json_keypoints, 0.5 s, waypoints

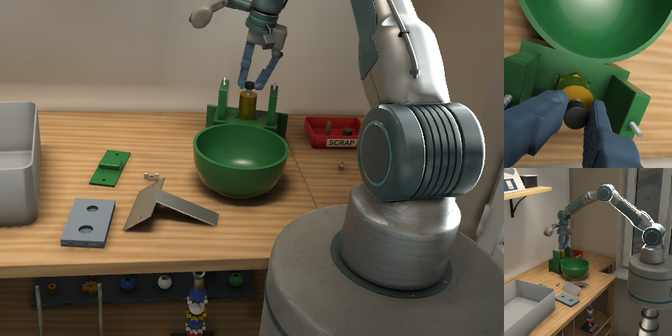R 634 302 188, -1 16 -99, -8 98 16, 20. Base. Camera -701 149 741, 86 8 -50, 14 -99 9
{"arm": {"points": [635.4, 283.0, 306.0, 635.9, 282.1, 184.3, 632.6, 321.6, 190.7]}, "base": [0.0, 0.0, 0.000]}

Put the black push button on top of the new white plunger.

{"arm": {"points": [635.1, 283.3, 293.8, 635.5, 286.3, 172.8, 633.1, 316.5, 177.5]}, "base": [0.3, -0.2, 0.000]}
